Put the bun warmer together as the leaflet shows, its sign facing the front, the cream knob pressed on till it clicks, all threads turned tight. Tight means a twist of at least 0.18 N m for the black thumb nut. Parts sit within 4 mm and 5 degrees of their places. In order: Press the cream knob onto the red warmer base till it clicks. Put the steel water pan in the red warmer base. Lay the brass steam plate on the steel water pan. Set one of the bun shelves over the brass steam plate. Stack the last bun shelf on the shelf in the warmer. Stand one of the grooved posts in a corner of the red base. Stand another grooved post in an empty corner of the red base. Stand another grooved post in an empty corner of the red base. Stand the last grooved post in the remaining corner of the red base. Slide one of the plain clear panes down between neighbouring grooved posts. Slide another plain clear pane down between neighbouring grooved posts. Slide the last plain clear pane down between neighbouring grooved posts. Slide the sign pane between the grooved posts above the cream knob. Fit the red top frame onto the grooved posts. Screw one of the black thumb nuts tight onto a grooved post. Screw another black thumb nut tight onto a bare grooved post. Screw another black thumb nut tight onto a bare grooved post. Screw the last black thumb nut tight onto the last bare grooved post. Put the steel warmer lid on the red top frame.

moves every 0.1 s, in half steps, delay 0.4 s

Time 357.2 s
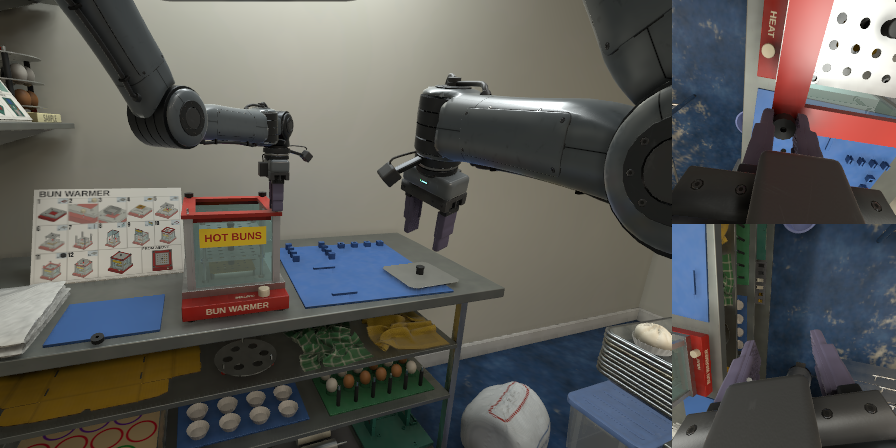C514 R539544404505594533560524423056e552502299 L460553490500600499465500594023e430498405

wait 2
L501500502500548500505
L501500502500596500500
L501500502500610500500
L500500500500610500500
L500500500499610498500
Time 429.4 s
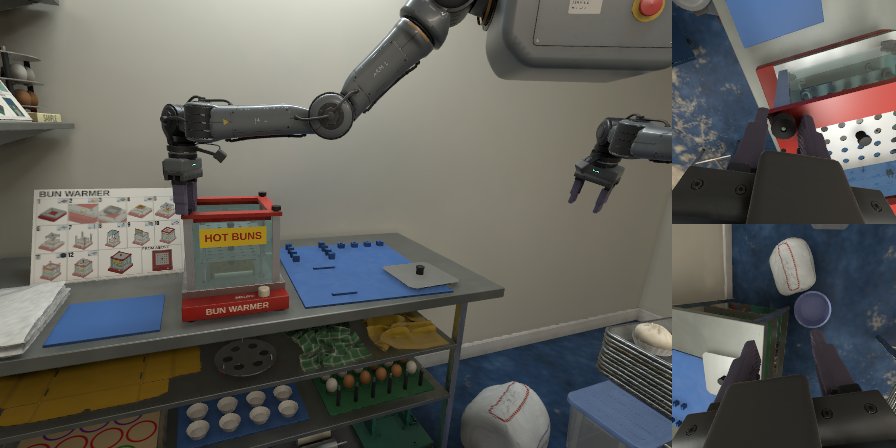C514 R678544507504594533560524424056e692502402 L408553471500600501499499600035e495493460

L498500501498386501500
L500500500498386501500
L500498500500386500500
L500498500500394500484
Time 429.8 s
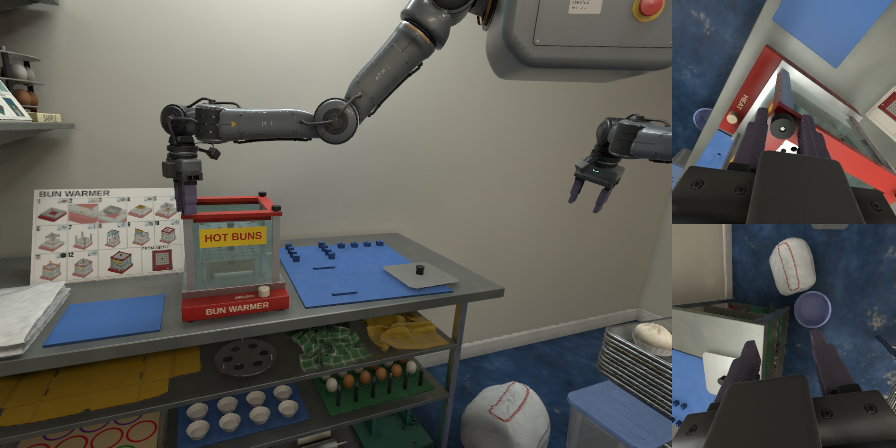C514 R678544507504594533560524424056e692502402 L408553471500600501423500563035e498495463

L500500500500436500500
L500502500500478500500
hold
L499500498
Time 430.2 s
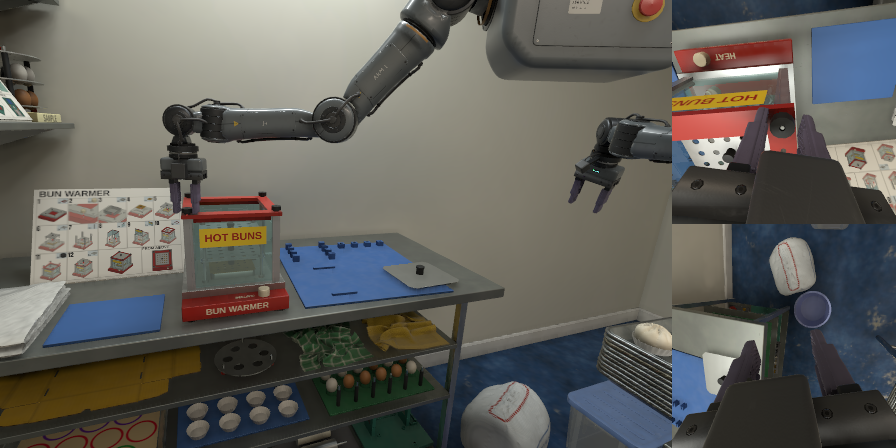C514 R678544507504594533560524424056e692502402 L408553471500600500402500481035e497494466

hold
hold
L497498499500502500494
hold
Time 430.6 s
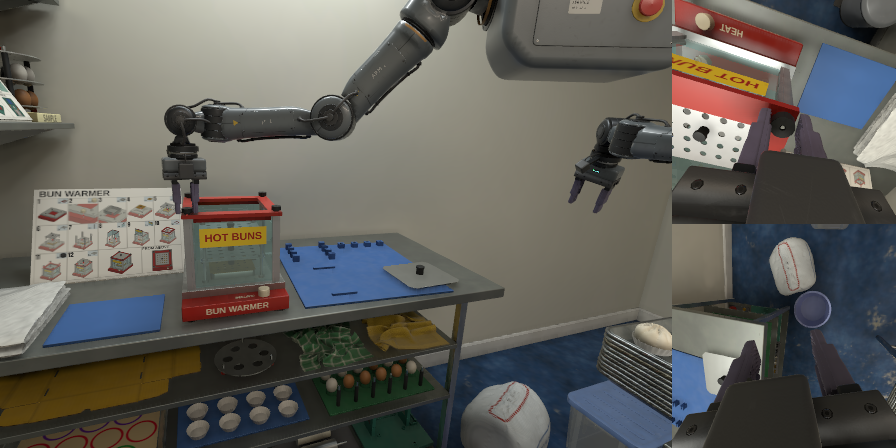C514 R678544507504594533560524424056e692502402 L408553471500600501412500453025e497493467

hold
L496498497498550501500
L496498497498600501500
L496498497501618502500
L496498497501620502500
L496498497501618502500
L496498500501620502500
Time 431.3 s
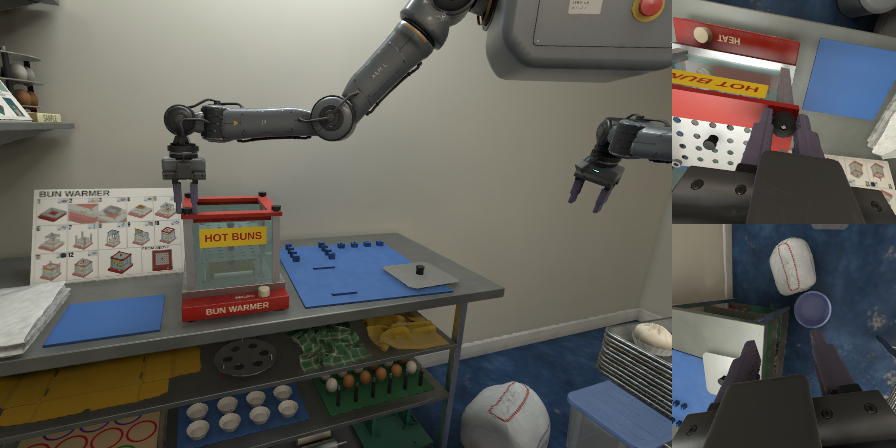C514 R678544507504594534560524424056e692502402 L408553471500600500403500475026e497493466

L496498500501620502500
L497498499500618500500e488490484
L498498501500618500500
L500498500501618502500
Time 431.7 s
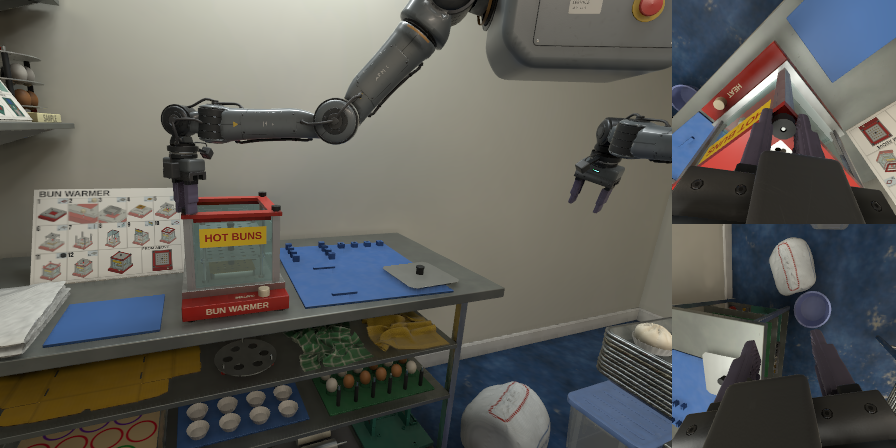C514 R678544507504594533560524424056e692502402 L408553470500600500419500559026e498495464

L500500500501616502500
L499500498500616500500e475476481
L501500497497616499500
L501500497498618501500
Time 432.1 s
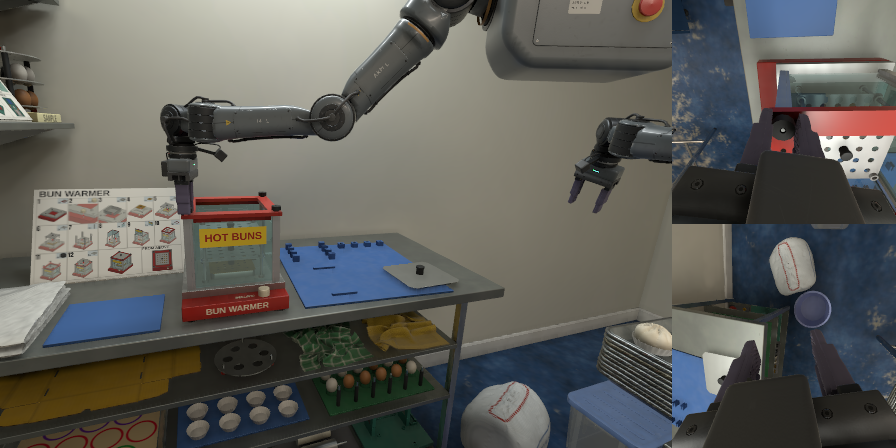C514 R678544507504594533560524424056e692502402 L408553471500600500495500600026e496493461

L500500496500618500500
L500500496498616501500
L497500495498616501500
L496498495498618501492
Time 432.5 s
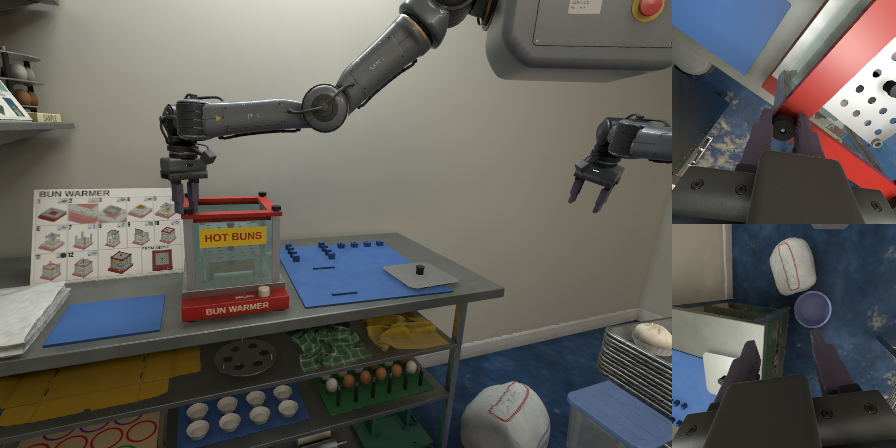C514 R678544507504594534560524424056e692502402 L408553471500600500574500568025e492489457

L496498497499616503500
L495498498499614503500
L496498500500616500500
L496498502500616500500
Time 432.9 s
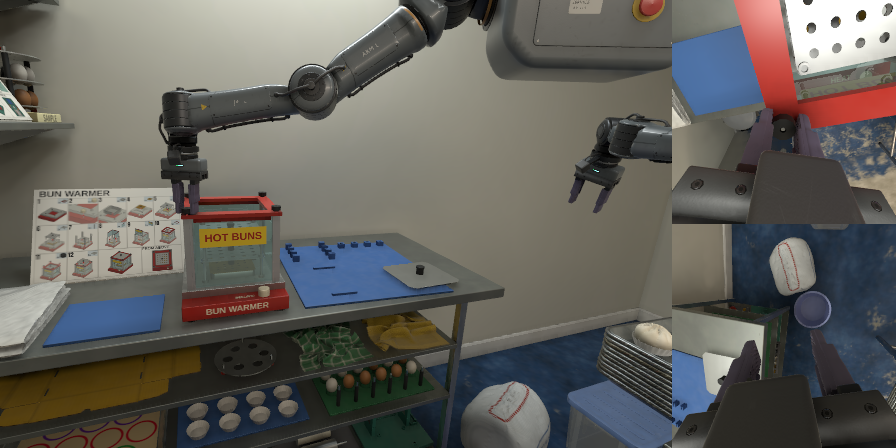C514 R678544507504594533560524424056e692502402 L408553471500600501599500486025e485481453

L498498501501616502500
L500498500501616502504e492484497
L500498500500618500500
L500498500500618500500
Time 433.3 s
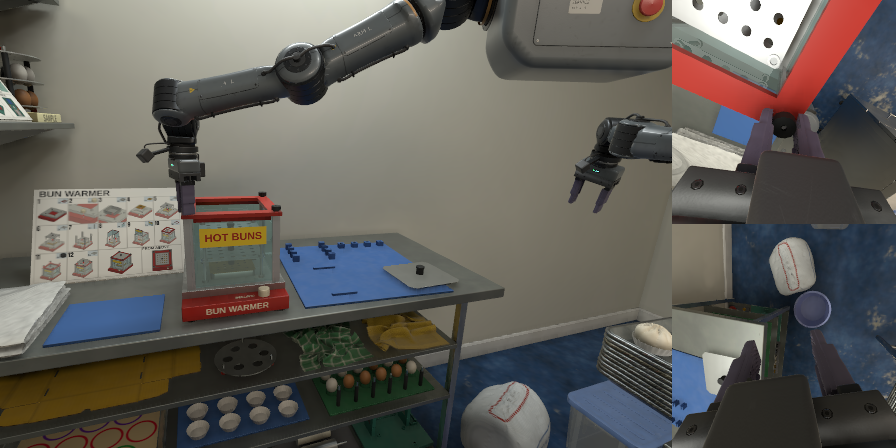C514 R678544507504594533560524424056e692502402 L408554470501600500552500415024e480473450

L499498498500616500500
L499498498498618501500e495490498
L499498498498618501500
L498498496500608500510
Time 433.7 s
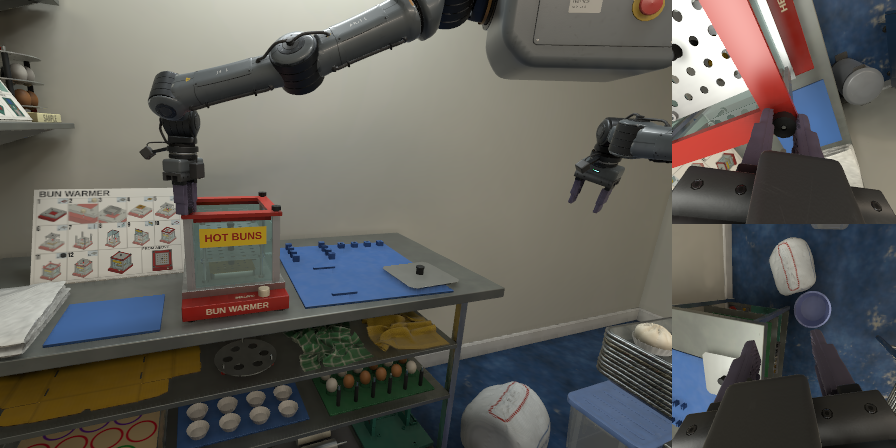C514 R678544507504594533560524424056e692502402 L408554471500600500468500405025e477468450

L496498497501566502510
L499500498500514500500
L502502499500454500500
L499500503500408500500
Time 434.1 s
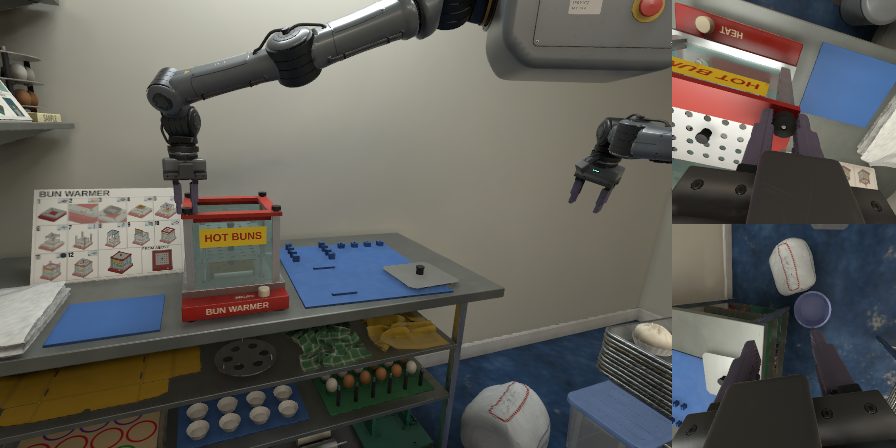C514 R678544507505594533560524424056e693502402 L408553471500600500406500465032e475464450

L502502499500388500500
L500500500500384500500
L500500500500384500500e510518498
L500500500500384500500
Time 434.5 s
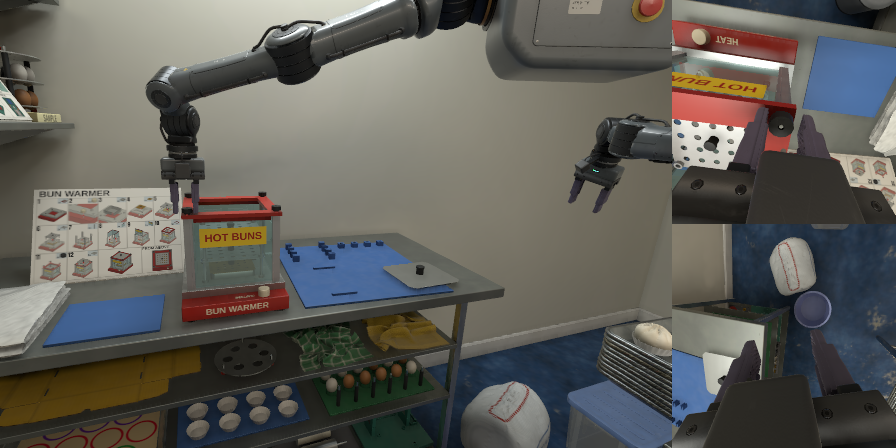C514 R678544507504594534560524424056e692502402 L408553471500600500409500459035e475463450

L502502499500384500500
L500500500500384500500e512522501
L498500501502386499500
L500500500502386499500e513526505
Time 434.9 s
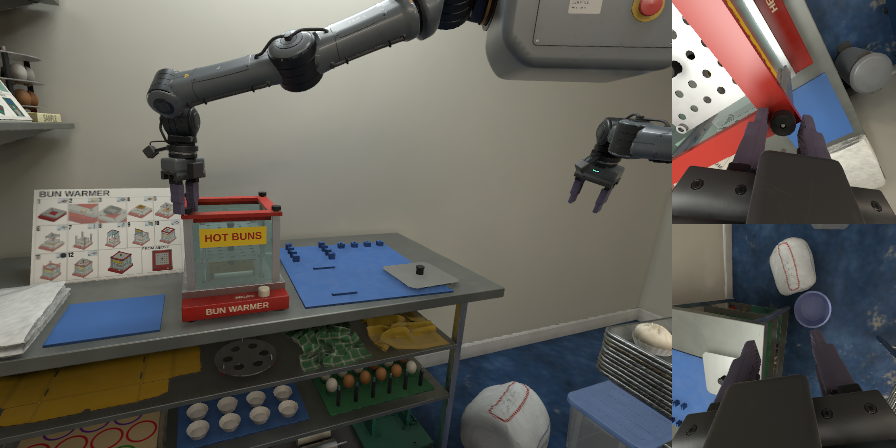C514 R678544507504594533560524424056e692502402 L408553471500600500474500403035e476467450

L500500500500384500500
L500502500500386500500
L500500500500386500500
L500500500499384498500e525536515
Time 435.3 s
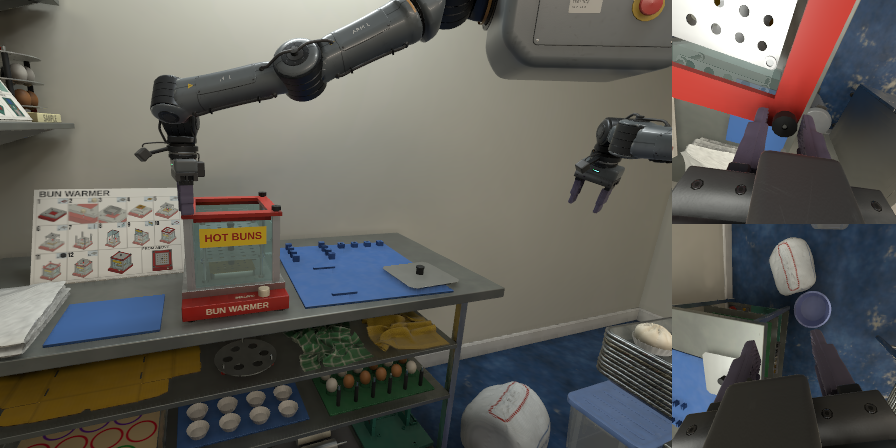C514 R678544507504594533560524424056e692502402 L408553470500600501558501419035e479471450

L500500500499384498500
L501500502500386500500
L500500500500386500500
L500502500500384500500
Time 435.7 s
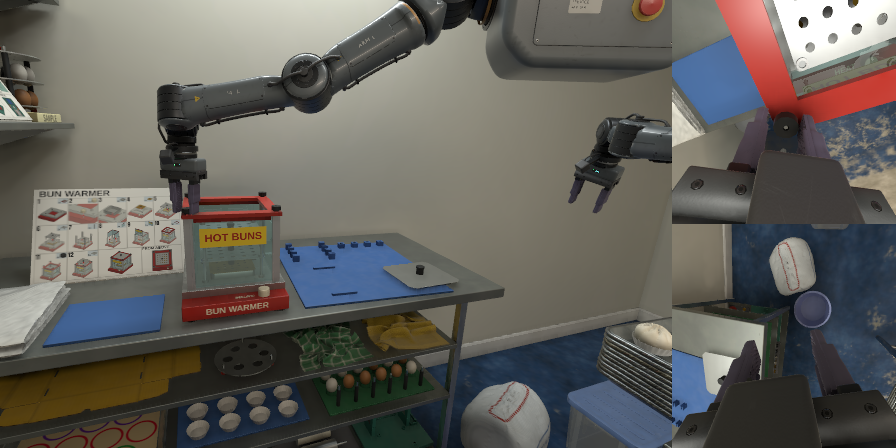C514 R678544507504594533560524424056e692502402 L408553470499600500600501494035e483477451

L500500500500386500500
L500500500500386500500
L500500500500386500500
L498500501498386501500
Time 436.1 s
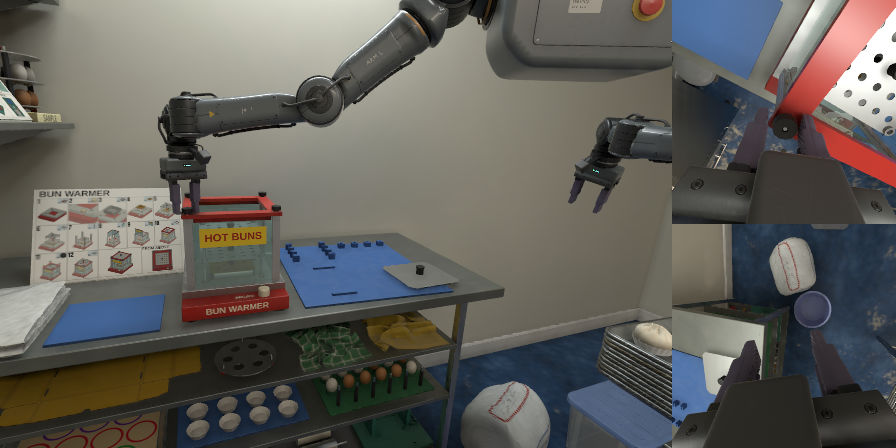C514 R678544507504594533560524424056e692502402 L408553470500600501568499574035e489486455

L500500500498386501500
L500500500500386500500
L500502500500386500500
L497500499500384500500
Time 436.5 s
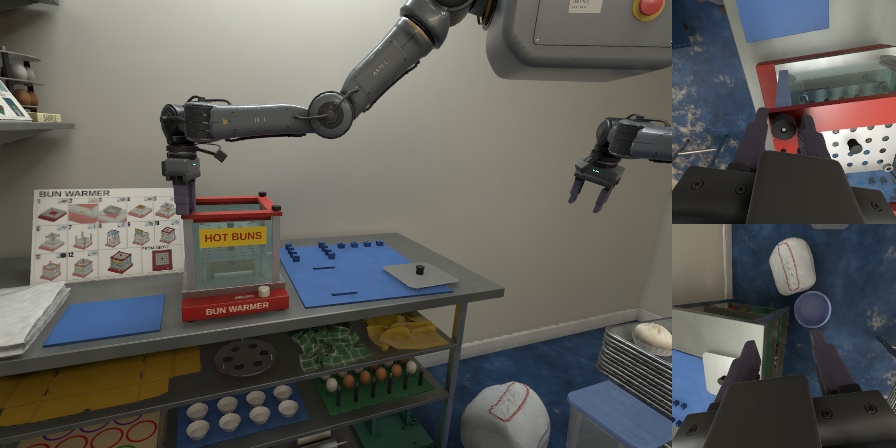C514 R678544507504594533560524424056e692502402 L408553471500600501486499599035e495492460

L499500498500386500500
L500500500500386500500
L500500500500386500500
L500498500500384500500e495496509
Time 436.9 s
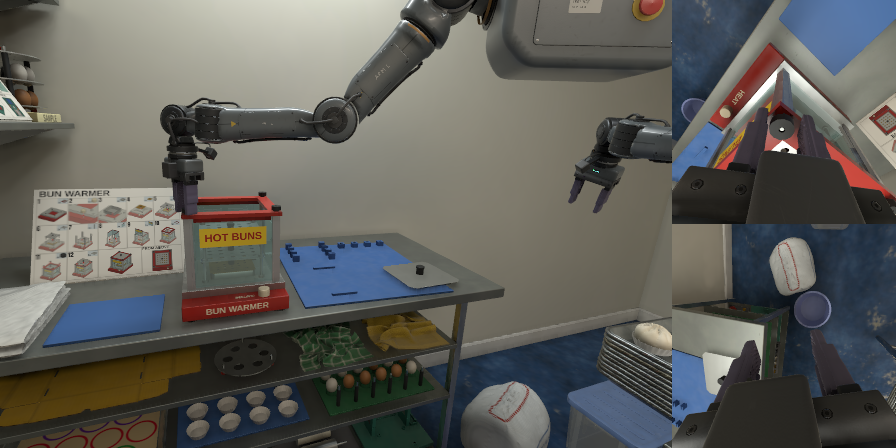C514 R678544507504594533560524424056e692502402 L408553471500600500415500552035e498494463

L500498500500386500500
L500500500499394498484
L498500501499434498500
L499500498498478501500
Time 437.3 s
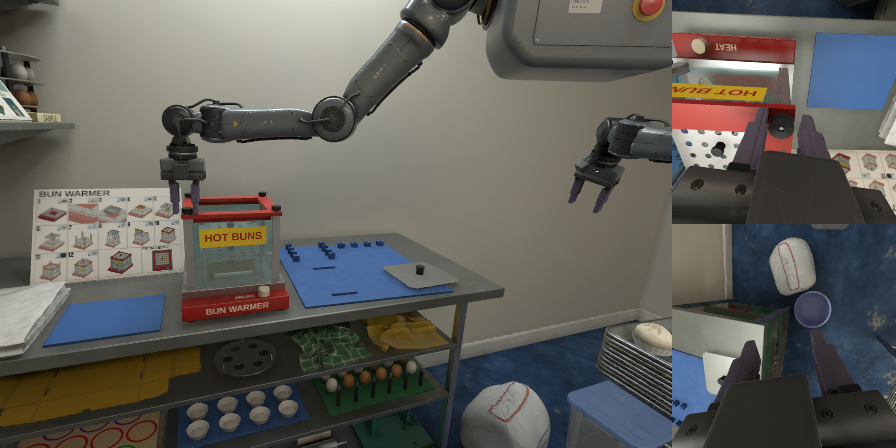C514 R678544507504594533560524424056e692502402 L408553471500600501406500467035e497494465

hold
hold
hold
hold
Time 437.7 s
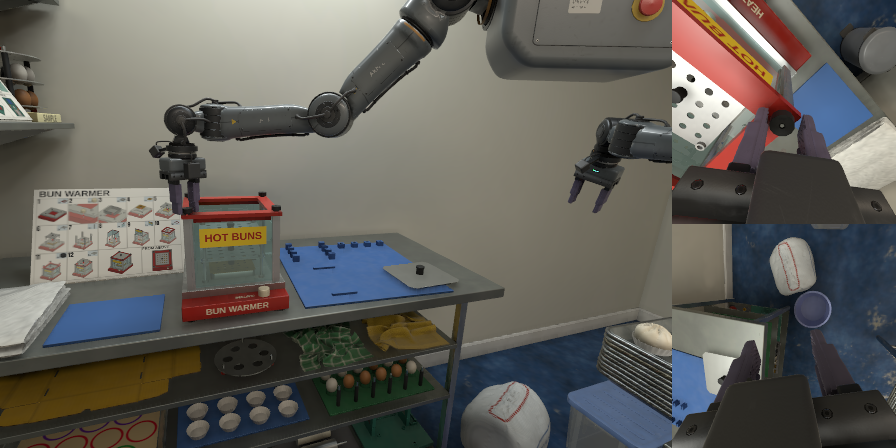C514 R678544507504594534560524424056e692502402 L407553471500600501443500418035e495492468

L498500496500502500493
L498500496500500500504
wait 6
L498502496500550500500
L500502496500598500500
L499502494498614501500
L497502495499614503500
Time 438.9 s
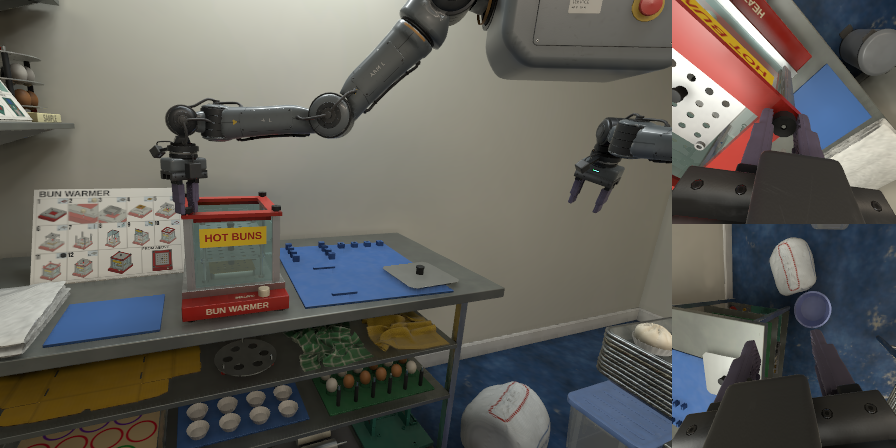C514 R678544507504594534560524424056e692502402 L408553471500600500443500418025e495492468

L496502495501616502500
L496502495501618502500
L496500497499618503500
L497500499499618503500
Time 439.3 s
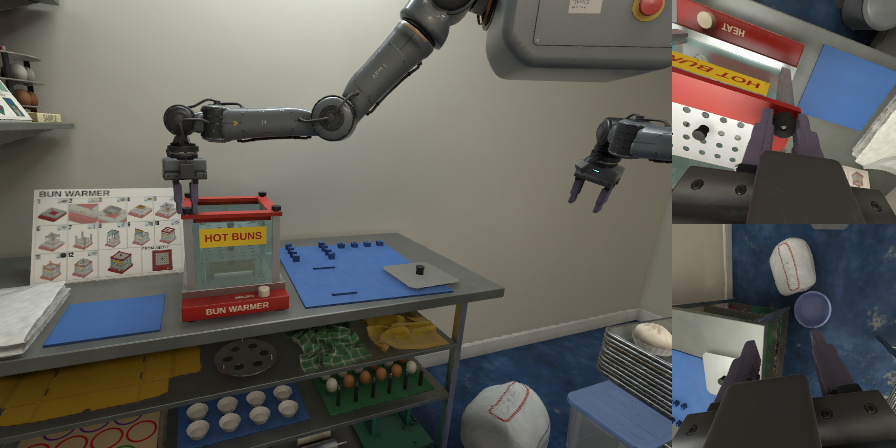C514 R678544507504594533560524424056e692502402 L408553471500600500408500460025e497494466

L498500501500618500500
L500500500500616500500e485488483
L499500498500614500500
L499500498500612500500
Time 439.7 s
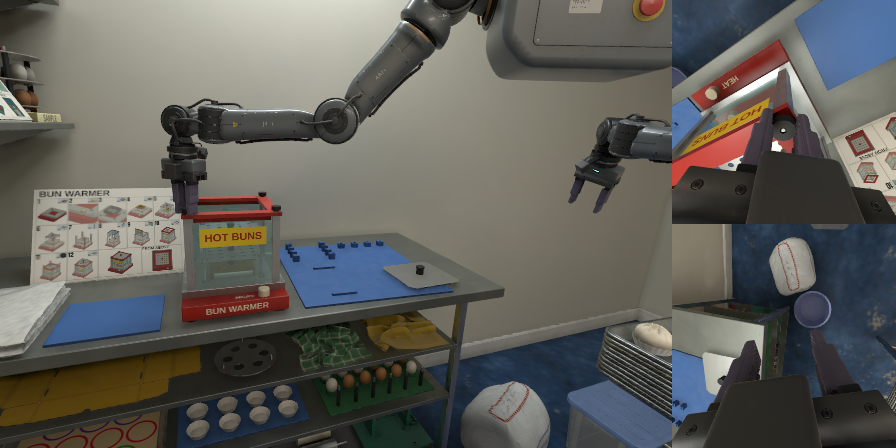C514 R678544507504594533560524424056e692502402 L408554470500600500410500543025e498495463

L502500499500614500500
L501500497500614500500
L501500497499612498500
L500500496497614499500
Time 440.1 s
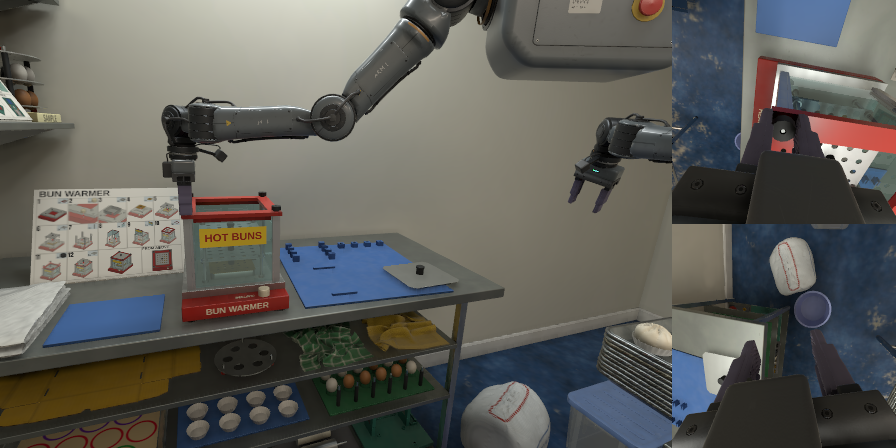C514 R678544507504594533560524424056e692502402 L408554470499600500476500597026e496493460

L500500496498616501500
L499500494498614501500
L497500495498612501504
L496498495498614501500
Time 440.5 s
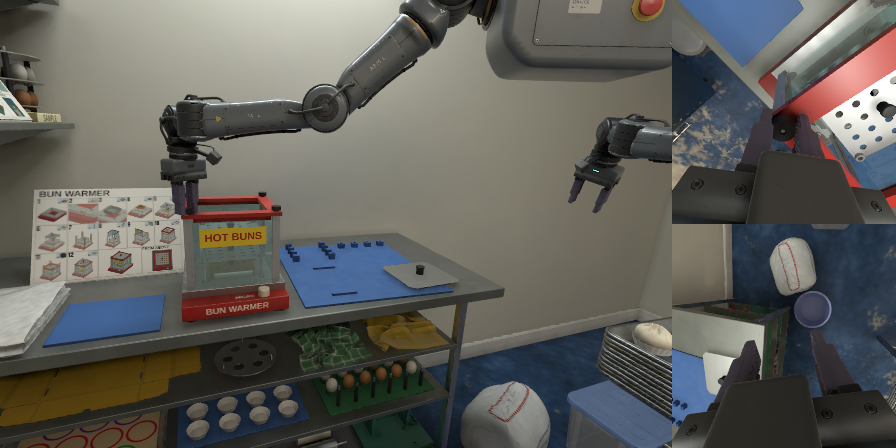C514 R678544507504594534560524424056e692502402 L408554471500600501557499582026e491488457

L496498497498614501500
L497498499501612502500
L497498499501614502500
L497498499500616500500
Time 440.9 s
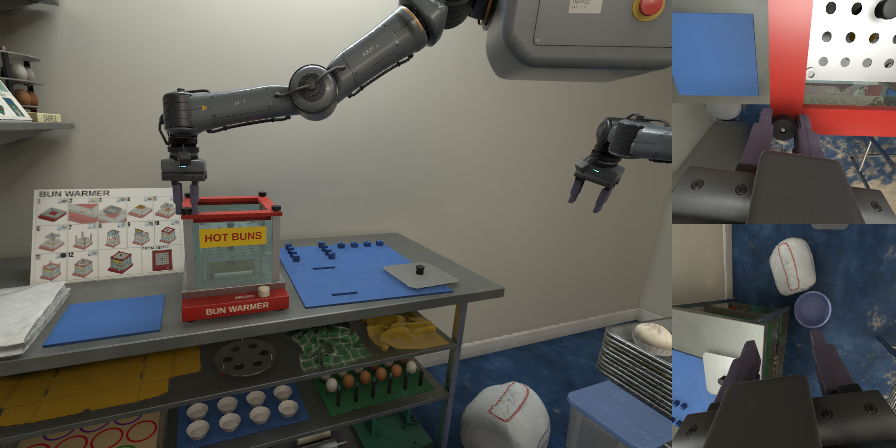C514 R678544507504594533560524424056e692502402 L408554471500600501600500510026e485480452

L498498501500614500500e487478500
L500498500500612500500
L500498500501614502500
L499498498500608500500
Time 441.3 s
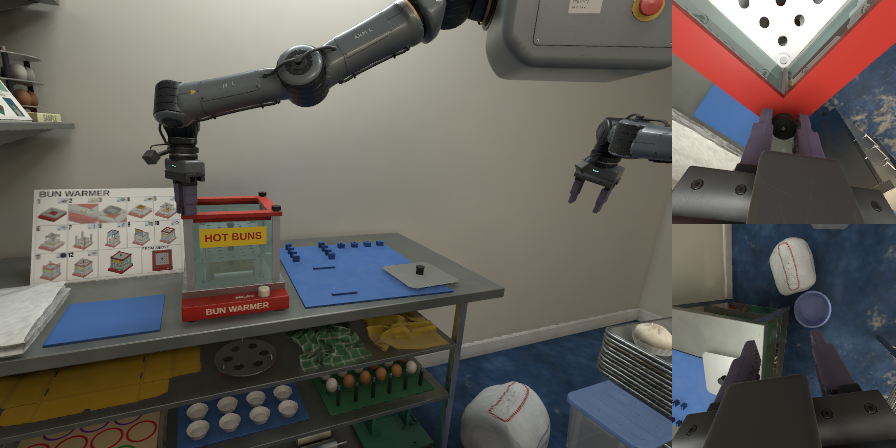C514 R678544507504594533560524424056e692502402 L408554470500600500572500431026e480473449

L501498497498568501500
hold
L501500497500506500500
hold
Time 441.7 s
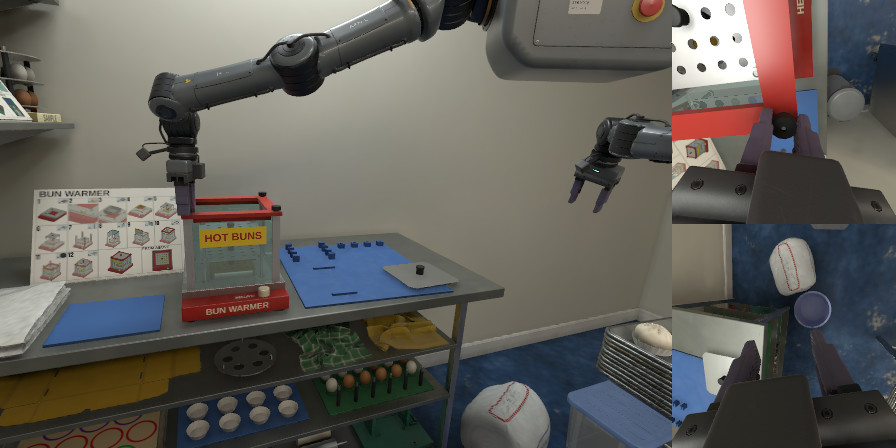C514 R678544507504594534560524424056e692502402 L408554471500600501495501400026e477468450

hold
L501498497500550500500
L503498496500590500500
L500498496498566501500
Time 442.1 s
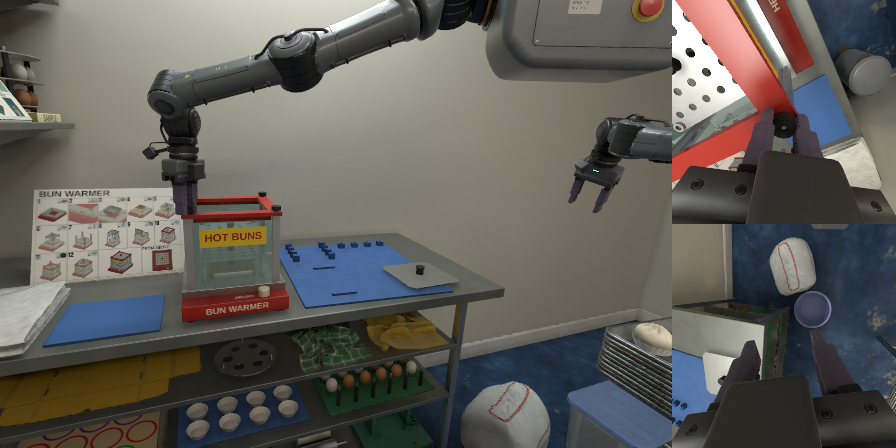C514 R678544507504594534560524424056e692502402 L408554471499600501466500406024e477467449

L498498496498526501500
Le503504501
L497498499500500500504
hold
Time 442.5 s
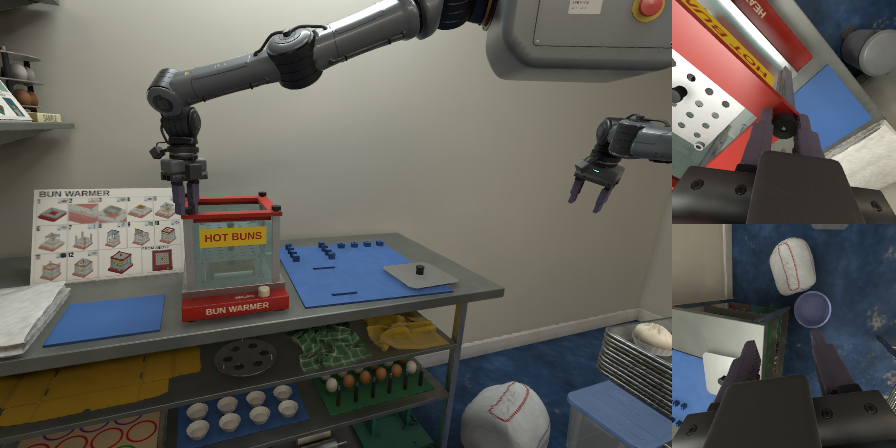C514 R678544507504594534560524424056e692502402 L408554471500600501437501422026e476465449

hold
R500500500500500500492 L497498499500498500517
hold
L500500500
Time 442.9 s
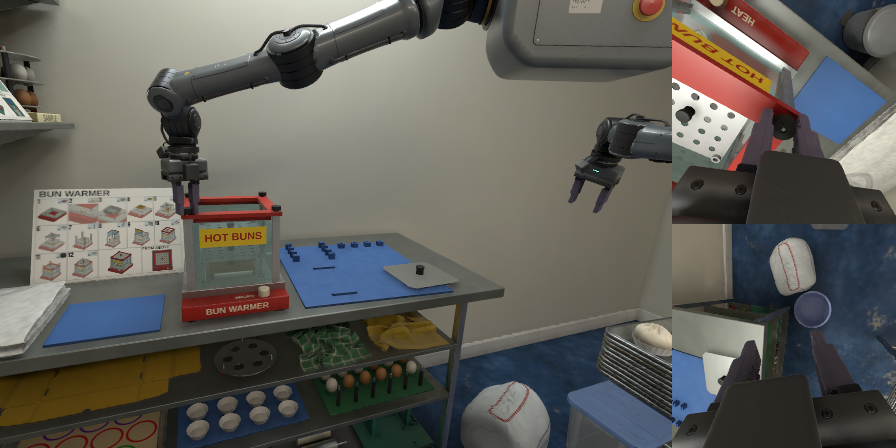C514 R678544507504594533560524424056e692502402 L408554470500600501428500430025e476465450

R500500500
hold
hold
hold
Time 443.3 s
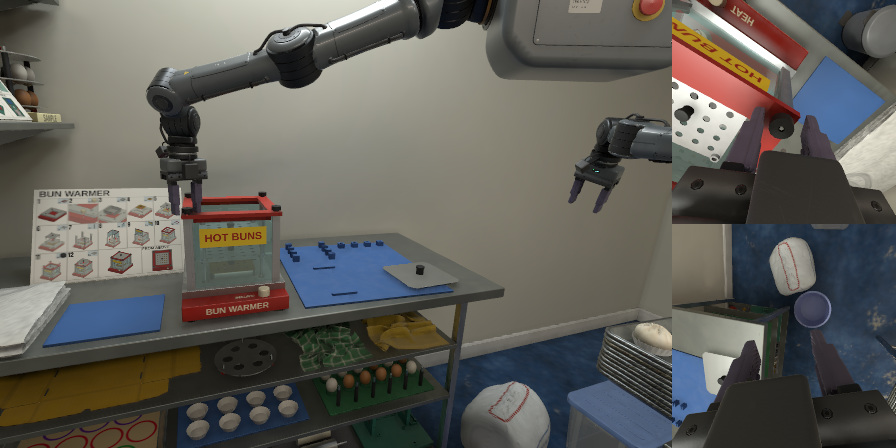C514 R678544507504594533560524424056e692502402 L408553470500600500429500430042e476465450

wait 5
L501496502
L507474510501500502500
L515452522502502504500
L530464541502502510500e524528451
L548486564505500515500e534542449
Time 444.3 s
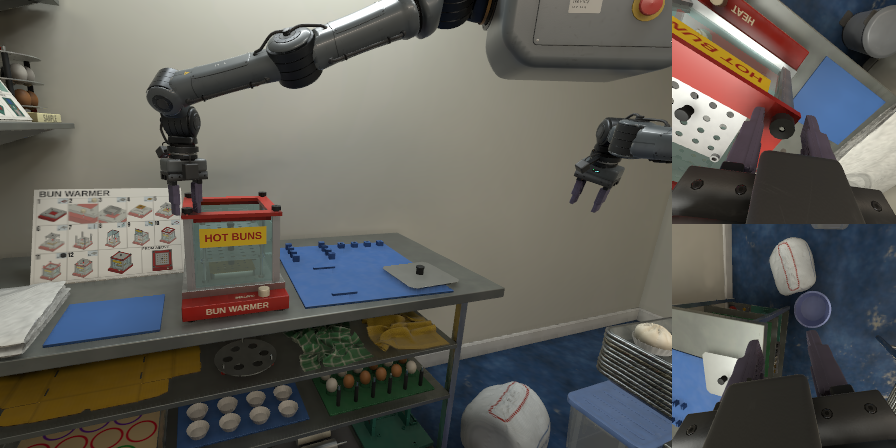C514 R678544507504594533560524424048e692502402 L408554470500600501429500430042e476465450

L567500577508500516500e535536446
L576498586511502519500e528516443
L584498589512504521500e521496442
L593500585514504520500e522498448
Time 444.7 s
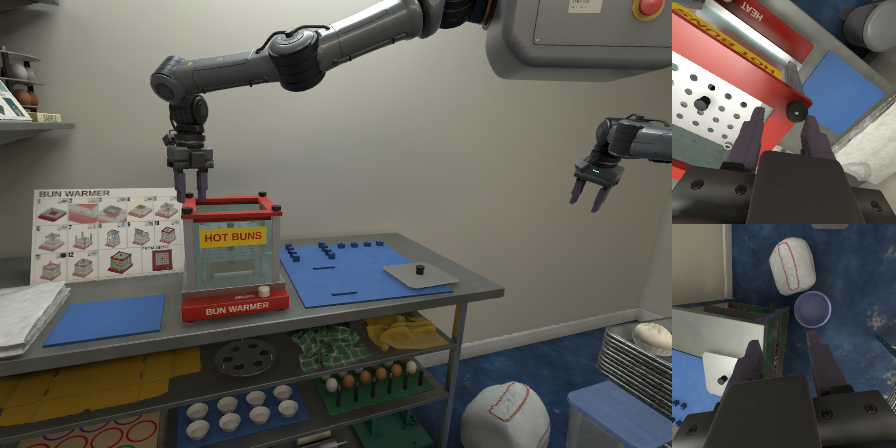C514 R678544507504594533560524424048e692502402 L411546476495600502428498430042e479468442

L598500578516504519500
L604498571517504518500e547544469
L608496566519506513500e553552477
L611498558518506505500e548544484
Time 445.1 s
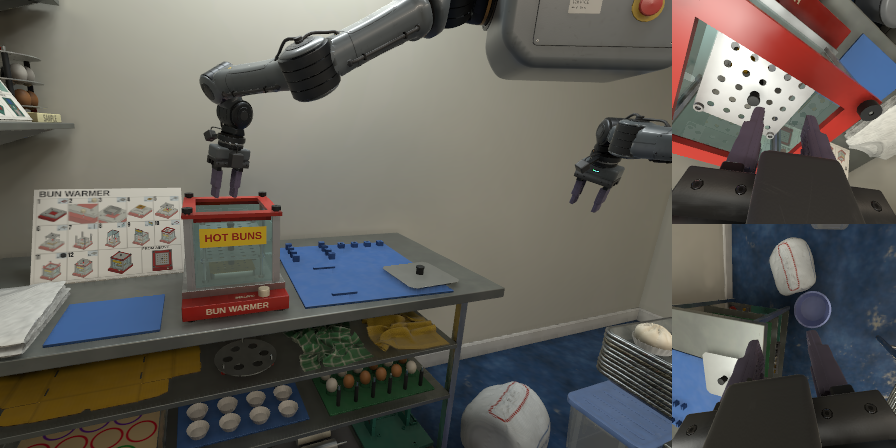C514 R678544507505594533560524424048e692502402 L427546494480598508428492431042e485473430

L614498550515506500500e541534489
L620498543515506495500e541530488
L623498535517506494500e547528482
L624498530519506493500e554524473
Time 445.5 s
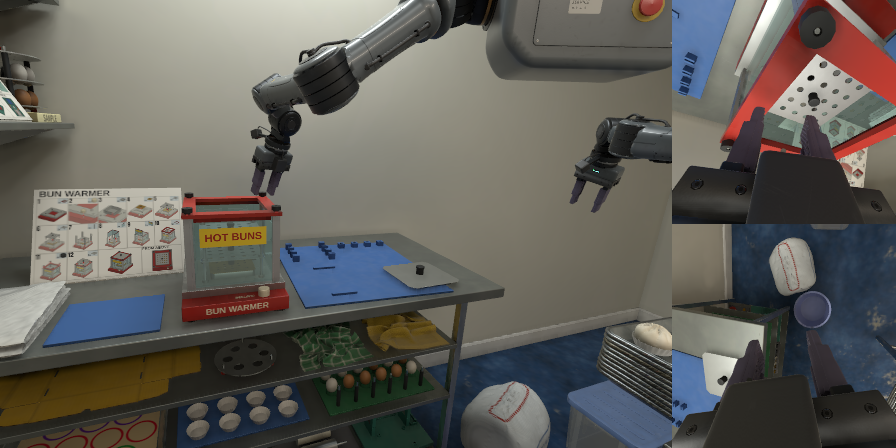C514 R678544507505594533560524424048e693502402 L450545509468592521427491432042e494480423

L625498526518508492500e556520469
L625498521519508489500e560516463
L627498516517506485500e559512466
L629498511511506482500e553514475
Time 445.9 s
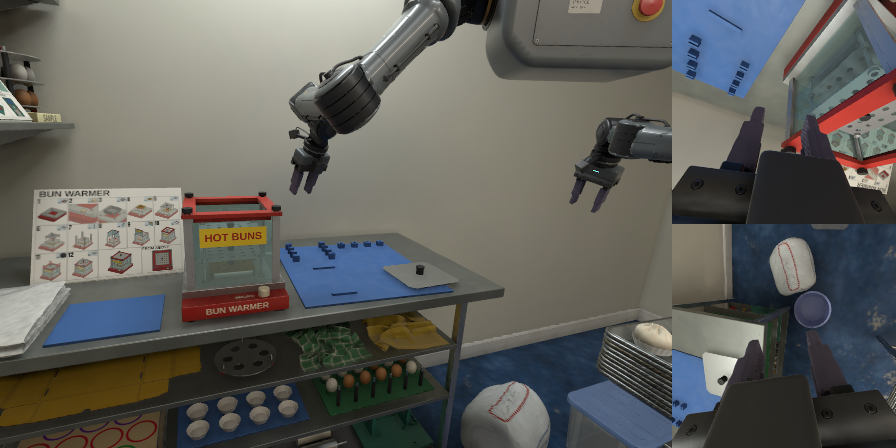C514 R678544507504594533560524424048e692502402 L477545519471590533424500434042e504487420

L629498506506506480500e546516490
L629500502501506478500e538522506
L630502499493504477500e532532525
L628502495487504482500e537542540
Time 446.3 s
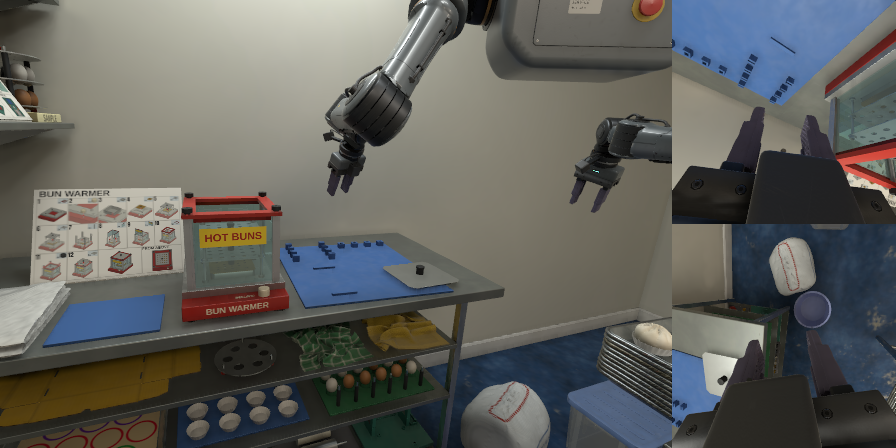C514 R678544507505594533560524424048e692502402 L505544524480586546422515439042e517491413

L626502492485504487500e559550552
L626504490483502492500e613556553
L609504493484502494500e631544536
L583502494489502496500e595520520
